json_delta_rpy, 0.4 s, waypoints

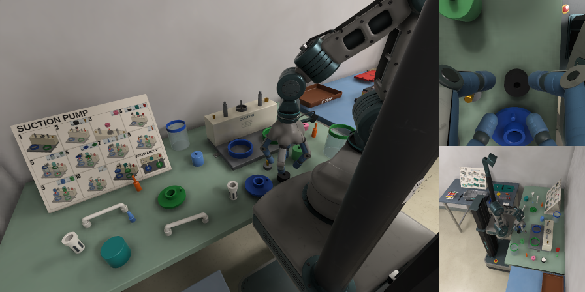R 259 -5 74, -3 0 -100, -65 76 2, 60, tips 0 -39 158, 39 0 158, 0 39 158, -39 0 158. Base. Camera -130 376 534, 75 -30 -59, -43 -90 -9

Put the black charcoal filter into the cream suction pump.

{"arm": {"position": {"x": 0.1, "y": -2.6, "z": -17.1}, "rotation": {"roll": 0.1, "pitch": 0.0, "yaw": 1.2}, "thumb": {"thumb_x": 0.0, "thumb_y": -0.5, "thumb_z": 0.1}, "index": {"index_x": -0.4, "index_y": 0.0, "index_z": 0.1}, "middle": {"middle_x": 0.0, "middle_y": -0.4, "middle_z": 0.1}, "ring": {"ring_x": 0.4, "ring_y": 0.0, "ring_z": 0.1}}, "base": {"forward": 0.1, "left": 0.0, "turn_left": 0.0}}
